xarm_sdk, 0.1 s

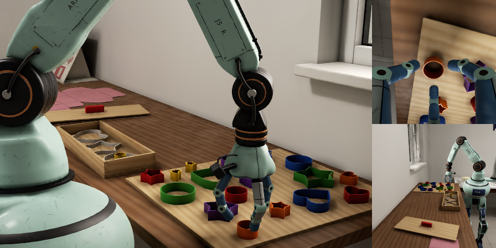R -241 -357 889, 0 1 -100, 94 -34 0, 55, tips 0 -36 146, 30 17 146, -31 18 147. Base. Camera -955 249 1325, 81 -53 -26, -54 -84 0
arm.set_servo_cartesian([-241.4, -357.2, 889.2, 179.9, -0.4, 70.4])
arm.set_gripper_position(329)
arm.move_thumb(0.0, -35.8, 146.2)
arm.move_index(30.4, 17.3, 146.1)
arm.move_middle(-30.9, 17.8, 146.6)
base.move(0.0, 0.0, 0.0)

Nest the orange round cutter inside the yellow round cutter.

arm.set_servo_cartesian([-241.4, -357.2, 875.2, 179.9, -0.4, 70.3])
arm.move_thumb(0.0, -35.9, 146.1)
arm.move_index(30.5, 17.3, 146.1)
arm.move_middle(-30.8, 17.3, 146.6)
base.move(-0.1, -0.1, 0.0)
